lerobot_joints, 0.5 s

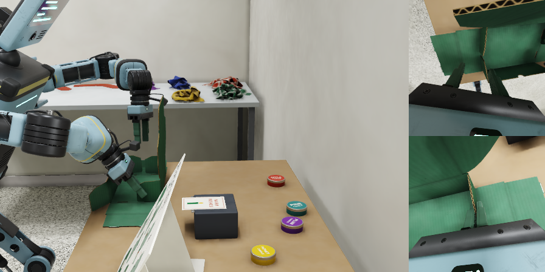R joints 121 32 -110 118 43 -74 98, 533 -114 34, 59 1 -81, 2 -100 0, 2. L joints 129 42 -97 107 99 -78 47, 499 159 122, 1 -16 -99, -29 -94 15, 53. Torso joints 357. Base. Camera 729 -1391 582, -1 96 -28, 100 0 -1
{"right_j1.pos": 121.1, "right_j2.pos": 32.1, "right_j3.pos": -110.4, "right_j4.pos": 118.3, "right_j5.pos": 42.8, "right_j6.pos": -73.9, "right_j7.pos": 97.8, "right_grip.pos": 2, "left_j1.pos": 129.0, "left_j2.pos": 42.5, "left_j3.pos": -97.5, "left_j4.pos": 107.1, "left_j5.pos": 98.9, "left_j6.pos": -78.0, "left_j7.pos": 46.5, "left_grip.pos": 48, "t1.pos": 357.4, "forward.pos": 0.0, "left.pos": 0.0, "turn_left.pos": 0.0}

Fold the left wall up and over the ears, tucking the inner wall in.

{"right_j1.pos": 120.5, "right_j2.pos": 31.9, "right_j3.pos": -110.6, "right_j4.pos": 117.3, "right_j5.pos": 43.8, "right_j6.pos": -73.1, "right_j7.pos": 97.1, "right_grip.pos": 0, "left_j1.pos": 126.4, "left_j2.pos": 49.5, "left_j3.pos": -101.3, "left_j4.pos": 105.3, "left_j5.pos": 96.5, "left_j6.pos": -76.6, "left_j7.pos": 53.7, "left_grip.pos": 43, "t1.pos": 358.5, "forward.pos": 0.0, "left.pos": 0.0, "turn_left.pos": 0.0}
